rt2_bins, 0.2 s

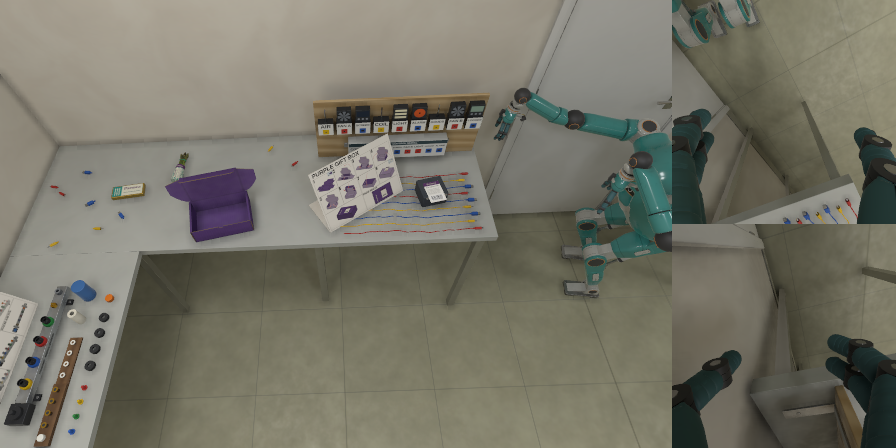R 750 -242 61, 21 1 -98, -1 100 0, 79, tips 0 -49 145, 12 48 147, -12 47 147. L 375 237 193, 9 0 -100, 34 94 3, 126, tips 0 75 145, 12 -74 146, -12 -74 146. Base. Camera 1239 1461 1646, 12 -54 -83, -98 -17 -4

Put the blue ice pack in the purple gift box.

0 128 128 128 128 128 128 94 128 128 128 128 128 128 128 128 128 128 128 128 128 128 128 0 128 128 128 128 128 128 128 128 128 129 110 135
